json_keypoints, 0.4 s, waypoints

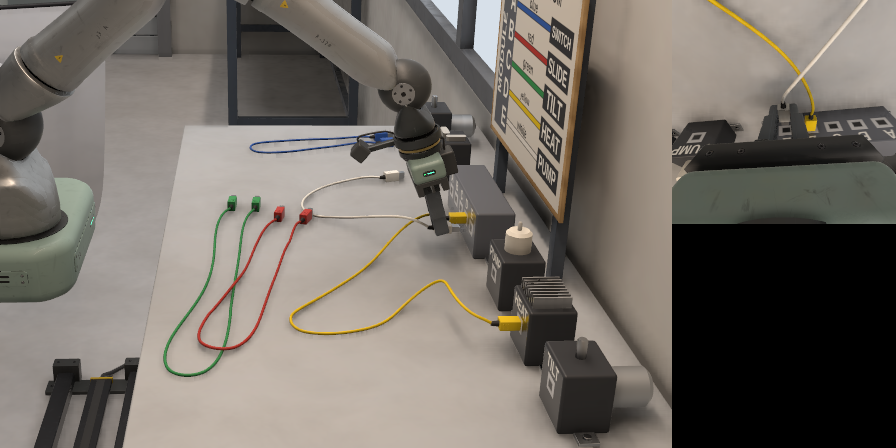R 691 -87 48, 29 1 -96, 0 100 1, 16. Base. Camera 410 -1505 643, 8 92 -39, 100 -8 3
{"arm": {"points": [656.7, -88.8, 162.8, 691.5, -105.3, 47.7, 691.5, -69.5, 48.2]}, "base": [0.0, 0.0, 0.000]}

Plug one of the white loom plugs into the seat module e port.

{"arm": {"points": [670.5, -87.9, 162.9, 705.2, -96.8, 47.9, 705.2, -76.2, 48.2]}}
